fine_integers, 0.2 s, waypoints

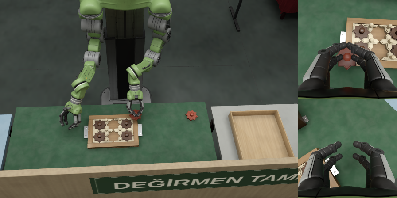R 586 -355 107, 51 -35 -79, -57 -82 0, 28, tips 18 -22 146, 18 22 146, -18 22 146, -18 -22 146. L 524 33 95, 62 1 -79, 1 -100 -1, 0, tips 18 4 146, 18 -9 147, -18 -18 146, -18 18 146. Base. Camera 1506 -63 1674, -56 10 -82, 9 99 5
58597,-35523,10735,26717,-8360,9209,2812,1842,-2189,14631,1842,2223,14610,-1842,2210,14649,-1842,-2219,14633,52356,3277,9462,-29591,-170,-10210,0,1842,395,14631,1842,-855,14666,-1842,-1793,14632,-1842,1815,14613,0,0,0

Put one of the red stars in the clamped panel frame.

58563,-35520,10760,26723,-8358,9213,2816,1842,-2210,14609,1842,2229,14605,-1842,2156,14603,-1842,-2227,14639,53624,-2328,9263,-29762,293,-10322,0,1842,65,14475,1842,-457,14467,-1842,-1451,14528,-1842,1515,14511,-4,3,2
